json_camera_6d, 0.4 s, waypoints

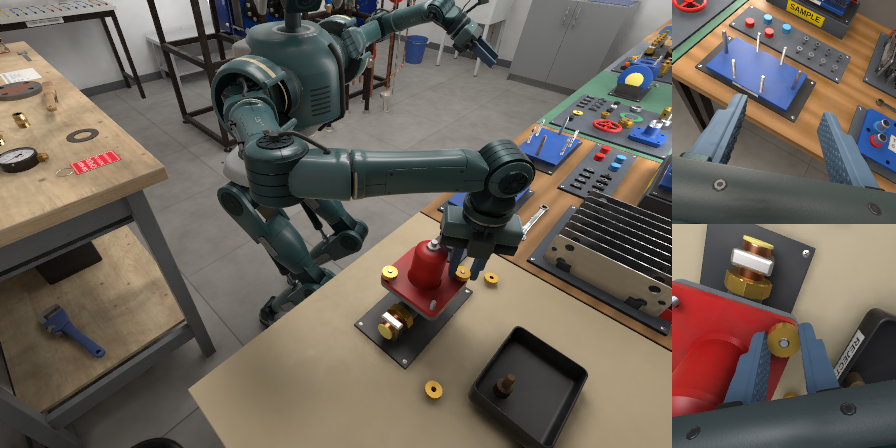R 222 81 597, 0 74 67, 97 15 -17, 25. L 455 -482 1000, 75 65 11, -42 61 -67, 60. Base. Camera 1354, 1 -74 -67
{"right": {"position": [0.222, 0.081, 0.597], "rotation": [0.226, -0.655, 0.721, 0.974, 0.154, -0.166], "gripper": 0.025}, "left": {"position": [0.455, -0.482, 1.000], "rotation": [0.502, -0.459, -0.733, -0.424, 0.608, -0.671], "gripper": 0.060}, "base": [0.000, 0.000, 0.000]}

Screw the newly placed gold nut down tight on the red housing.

{"right": {"position": [0.222, 0.080, 0.597], "rotation": [0.932, -0.245, 0.269, 0.364, 0.628, -0.688], "gripper": 0.000}, "left": {"position": [0.455, -0.482, 1.000], "rotation": [0.502, -0.459, -0.733, -0.424, 0.608, -0.671], "gripper": 0.060}, "base": [0.000, 0.000, 0.000]}
